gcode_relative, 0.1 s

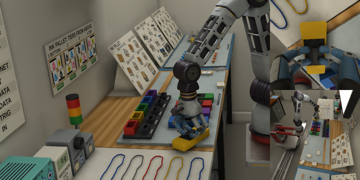R 617 262 838, 0 0 -100, 85 -52 0, 21, tips 18 -19 130, 18 18 130, -18 19 130, -18 -18 131. Base. Camera 406 1586 1506, 28 -90 -33, -96 -26 -11

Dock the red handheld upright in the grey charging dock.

G91 G1 X0.0 Y0.0 Z2.0 A0.0 B0.0 C0.0 S21.8
